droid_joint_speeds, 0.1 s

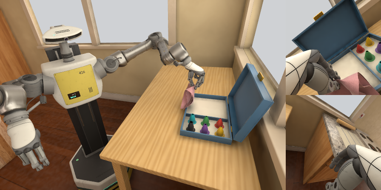R joints 76 74 -50 112 -107 83 -125, 588 -237 172, 1 0 -100, 100 0 1, 36, tips 14 24 134, 25 77 135, 7 77 135, -11 43 72. L joints 30 104 -29 120 68 -70 75, 552 561 146, 0 -1 -100, -81 -59 1, 0, tips 16 -37 135, 25 -51 135, 6 -52 136, -12 -47 60. Torso joints 598. Base. Camera 1097 -106 601, -75 43 -51, 54 84 -9

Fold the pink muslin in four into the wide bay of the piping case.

[0.00, 0.00, 0.00, 0.00, 0.00, 0.00, 0.00, 0.65, 0.000, 0.000, 0.000, 0.000, 0.000, 0.000, 0.000, 0.000, 0.000, 0.000, 0.000, 0.000, 0.07, -0.45, -0.13, -0.46, -0.28, 0.00, -0.27, 1.00, 0.000, 0.000, 0.000, 0.000, 0.000, 0.000, 0.000, 0.000, 0.000, 0.000, 0.000, 0.000, 0.000, 0.000, 0.000, 0.00]
